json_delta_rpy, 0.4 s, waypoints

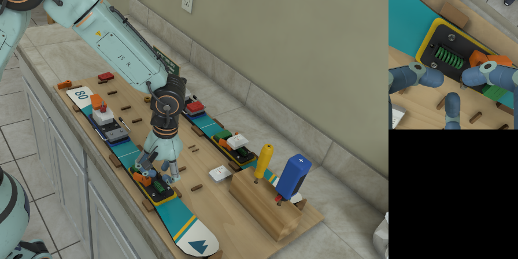R 363 -243 74, 1 0 -100, -4 100 0, 24, tips 0 -20 131, 18 9 132, -18 9 132. Base. Camera -25 -763 750, 53 58 -62, 80 -59 13

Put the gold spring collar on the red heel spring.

{"arm": {"position": {"x": 63.8, "y": 128.3, "z": 11.8}, "rotation": {"roll": 0.2, "pitch": 0.4, "yaw": 16.7}, "grip": 0.22, "thumb": {"thumb_x": 0.0, "thumb_y": -3.1, "thumb_z": 0.5}, "index": {"index_x": 3.1, "index_y": 2.4, "index_z": 0.0}, "middle": {"middle_x": -2.4, "middle_y": 1.8, "middle_z": 0.0}}, "base": {"forward": 0.0, "left": -0.1, "turn_left": 0.0}}
